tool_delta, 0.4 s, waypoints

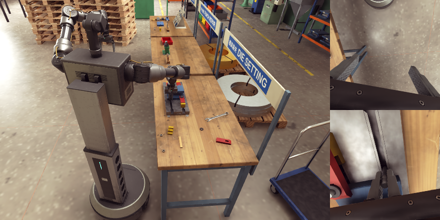R 66 1096 1536, 1 100 0, -100 1 -9, 11. L -481 716 1715, 0 100 0, -97 0 24, 110. Base. Camera 1163, 1 62 78, 100 -1 0

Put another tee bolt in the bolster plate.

R501500500500500500518 L500500500 B500500500
